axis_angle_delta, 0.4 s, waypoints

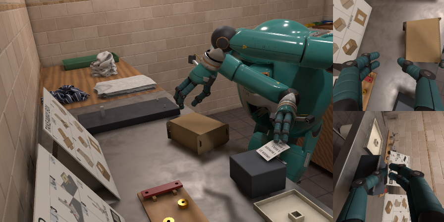R 449 338 111, 86 47 -20, 18 10 98, 1, tips 0 -10 145, 12 9 147, -12 7 147. L 579 87 208, 21 -50 -84, -97 2 -26, 39, tips 0 28 145, 12 -28 146, -12 -28 147. Base. Camera 1151 813 542, -52 -77 -36, -81 59 -10

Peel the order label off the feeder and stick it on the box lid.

right position: 0.2 -4.1 3.9; rotation: 0.42 0.74 0.53 3.5; gripper: 1.7; thumb: 0.0 -1.0 0.0; index: 0.0 0.5 0.0; middle: 0.0 0.8 0.0
left position: 0.0 0.0 0.0; rotation: 0.36 0.93 0.07 0.1; gripper: 3.9; thumb: 0.0 -0.1 0.0; index: 0.0 0.0 0.0; middle: 0.0 0.1 0.0
base: 0.0 0.0 0.0
